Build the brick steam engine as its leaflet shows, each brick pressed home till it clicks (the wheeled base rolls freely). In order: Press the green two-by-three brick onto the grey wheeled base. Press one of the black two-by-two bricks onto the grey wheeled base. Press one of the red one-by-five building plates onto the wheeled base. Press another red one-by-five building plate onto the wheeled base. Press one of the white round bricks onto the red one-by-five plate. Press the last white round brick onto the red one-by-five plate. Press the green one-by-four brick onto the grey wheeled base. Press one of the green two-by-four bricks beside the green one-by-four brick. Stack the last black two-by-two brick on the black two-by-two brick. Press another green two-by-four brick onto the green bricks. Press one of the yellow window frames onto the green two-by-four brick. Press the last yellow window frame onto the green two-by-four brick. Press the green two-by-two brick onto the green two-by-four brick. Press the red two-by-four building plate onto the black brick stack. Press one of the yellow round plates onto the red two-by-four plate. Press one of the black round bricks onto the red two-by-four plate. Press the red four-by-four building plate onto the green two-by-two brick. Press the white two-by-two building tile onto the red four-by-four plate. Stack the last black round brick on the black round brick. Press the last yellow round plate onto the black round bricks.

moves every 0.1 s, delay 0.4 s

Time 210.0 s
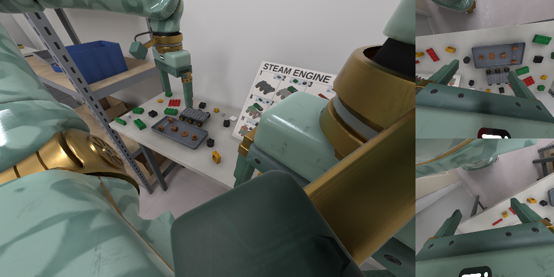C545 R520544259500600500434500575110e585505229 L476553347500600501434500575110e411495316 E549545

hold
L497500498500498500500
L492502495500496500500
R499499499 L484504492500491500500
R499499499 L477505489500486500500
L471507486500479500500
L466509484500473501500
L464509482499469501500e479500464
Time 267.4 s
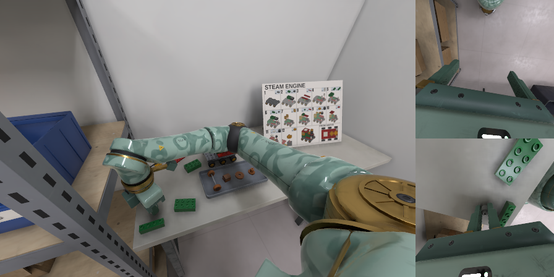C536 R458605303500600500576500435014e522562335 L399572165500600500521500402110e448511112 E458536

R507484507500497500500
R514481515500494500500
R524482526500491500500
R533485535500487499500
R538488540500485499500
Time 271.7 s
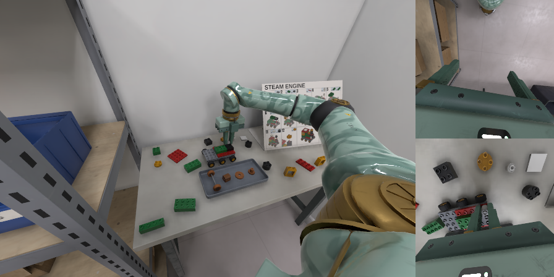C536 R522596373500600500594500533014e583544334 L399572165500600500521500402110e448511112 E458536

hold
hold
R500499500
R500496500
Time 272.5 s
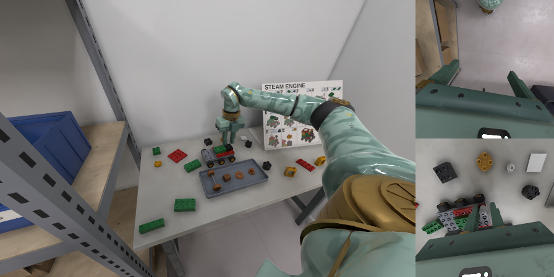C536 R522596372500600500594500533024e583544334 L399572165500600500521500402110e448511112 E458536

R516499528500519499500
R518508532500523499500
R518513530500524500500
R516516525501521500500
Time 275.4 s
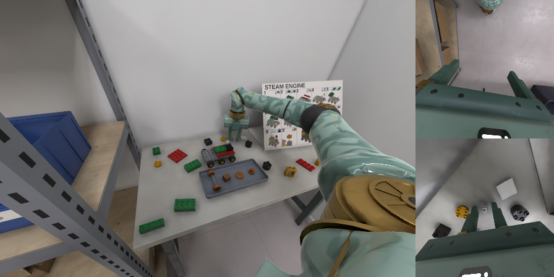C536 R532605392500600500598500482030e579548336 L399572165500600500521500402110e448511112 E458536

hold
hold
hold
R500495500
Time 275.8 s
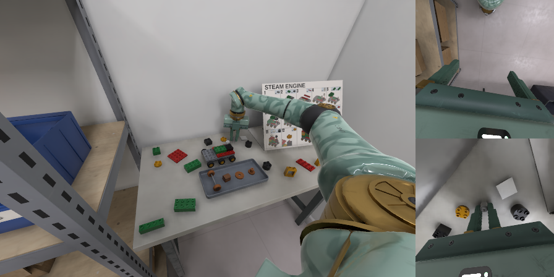C536 R532605392500600500598500481014e579548336 L399572165500600500521500402110e448511112 E458536

R500490499
R500482497500497500500
R499476493500493500500
R497471483500489500500
R496470472499485500500
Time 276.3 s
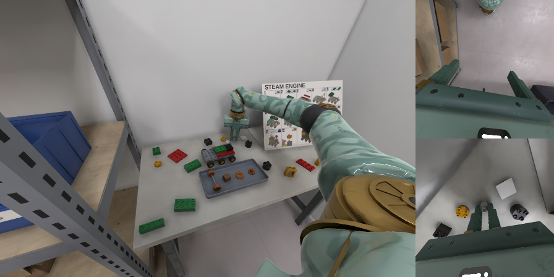C536 R533604392500600500598500481014e579547336 L399572165500600500521500402110e448511112 E458536

R495474462499482500500
R493481457499481500500
R493488454499481500500
R493493455498482500500
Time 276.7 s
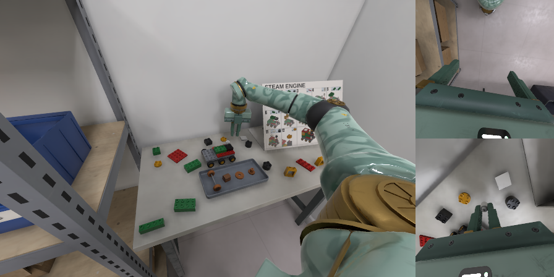C536 R532594387500600501600500493014e581544335 L399572165500600500521500402110e448511112 E458536

R495501462498486500500
R496508472499491500500
R497511483499495500500
R499510494
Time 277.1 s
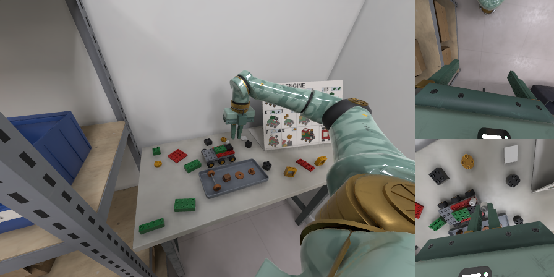C536 R529586368500600501598500521014e589542330 L399572165500600500521500402110e448511112 E458536

R500507499
hold
hold
hold
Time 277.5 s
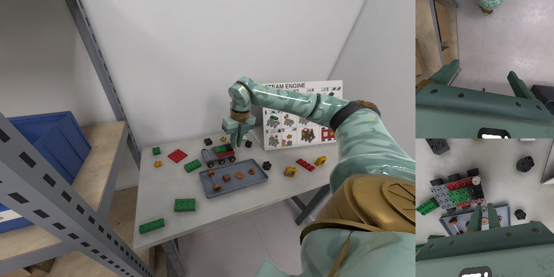C536 R527590359500600500594500533014e592543328 L399572165500600500521500402110e448511112 E458536

R498503500
R496507501
R497508501
R499506501
R499505501
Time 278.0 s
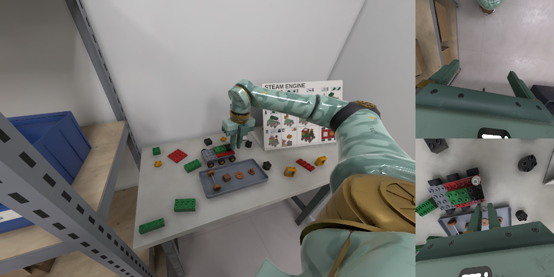C536 R527591359500600500595500533014e593543328 L399572165500600500521500402110e448511112 E458536

R499504500
R500503500
R500502500
R500504500
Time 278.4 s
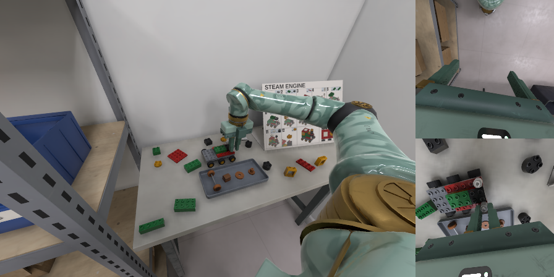C536 R526594359500600500595500533014e592544329 L399572165500600500521500402110e448511112 E458536

R500505499
R501504499
hold
hold
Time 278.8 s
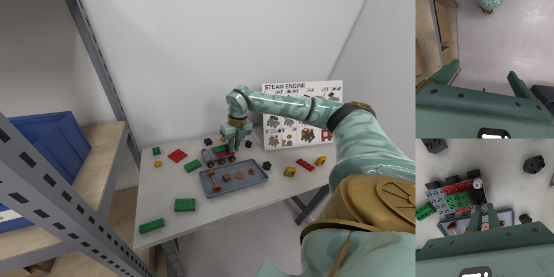C536 R526595359500600500595500533014e591544329 L399572165500600500521500402110e448511112 E458536

hold
R501501499
R501500499499500500510
hold
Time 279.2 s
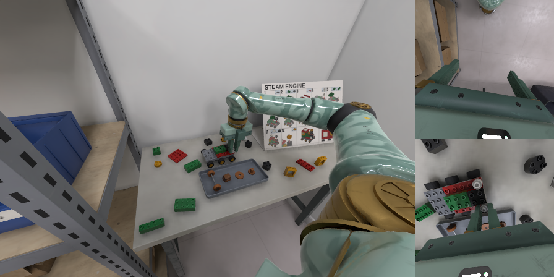C536 R526596359500600500595500533014e592544329 L399572165500600500521500402110e448511112 E458536

R500498500500500500500
R500494500
R499489499
R496482496
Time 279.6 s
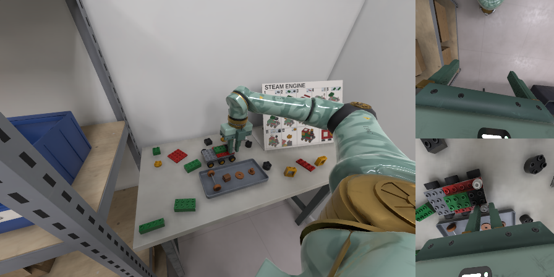C536 R526596359500600500595500533024e592544329 L399572165500600500521500402110e448511112 E458536

R490477490500500500540
R478483476500500500540e487494508
R467492463500500500540e479495512
R460499457500500500523
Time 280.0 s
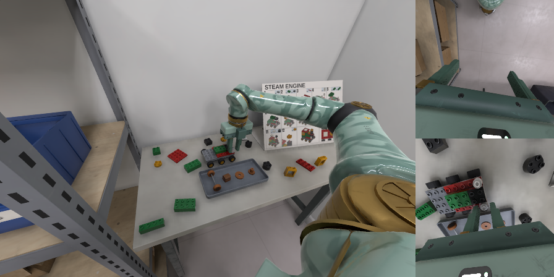C536 R526594359500600500595500533024e592544329 L399572165500600500521500402110e448511112 E458536

R458503454
R457505453
R457505453
R457506453
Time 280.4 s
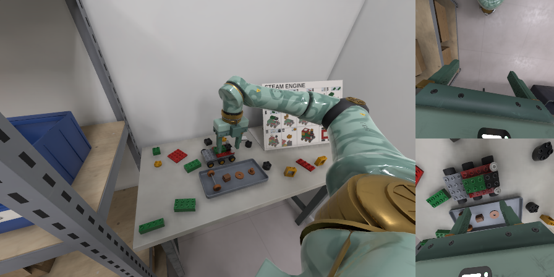C536 R517587349500600500595500533064e587541332 L399572165500600500521500402110e448511112 E458536

R457506453499501500500
R456506452
R456505453
R457506453
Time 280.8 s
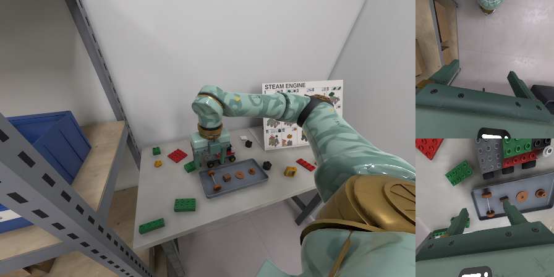C536 R499588330500600501595499532077e570543339 L399572165500600500521500402110e448511112 E458536

R459508455
R466510463
R474512471
R484512482
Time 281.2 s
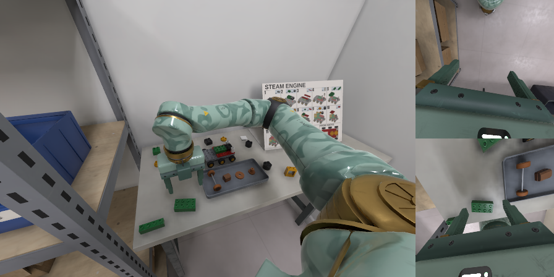C536 R481591310501600500595499532077e544546342 L399572165500600500521500402110e448511112 E458536

R492511491500500501500
R497506496
hold
R500500500
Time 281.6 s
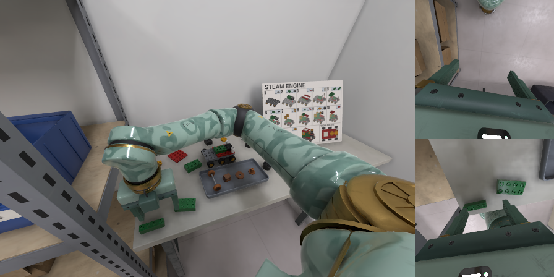C536 R466595294501600500595499532077e523550338 L400572165500600500521500402110e448511112 E458536

hold
hold
hold
R499500500
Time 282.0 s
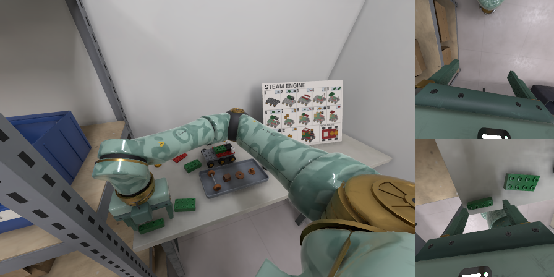C536 R464598292500600500595500532077e520552336 L399572165500600500521500402110e448511112 E458536

R497502499
R496503499
R496503499
R496503499
R497504499
R498505499
